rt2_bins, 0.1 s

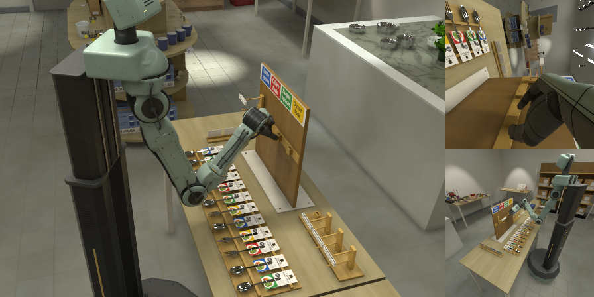R 453 383 284, 58 42 -69, -52 85 7, 22, tips 19 28 148, 20 85 151, 8 52 90, -14 49 80. Base. Camera 495 -1131 1201, -13 82 -55, 98 17 2

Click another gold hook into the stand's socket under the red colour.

0 136 112 119 128 128 128 207 128 128 128 128 128 128 128 128 128 128 128 128 128 128 128
